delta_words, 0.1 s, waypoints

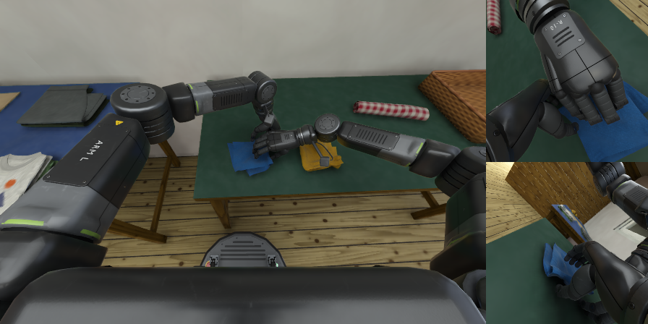R 81 503 334, -41 91 9, -91 -40 -12, 54, tips 15 13 124, 21 82 125, 4 81 125, -12 82 122, -27 83 110. L 70 504 411, -40 92 -6, -91 -40 -12, 55, tips 15 -12 124, 21 -81 125, 4 -83 126, -12 -82 122, -28 -84 109. Base. Head 0 54. Camera 1331, 0 85 52, 100 0 0

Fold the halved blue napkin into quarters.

R right 7 up 25 away 2 tipaway 0 open 12t501488500i500500500m500500500r499499500l500500500 L up 27 tipaway 0 open 4t500501500i500494500m500500500r500500500l500500500 B500500500 E501497
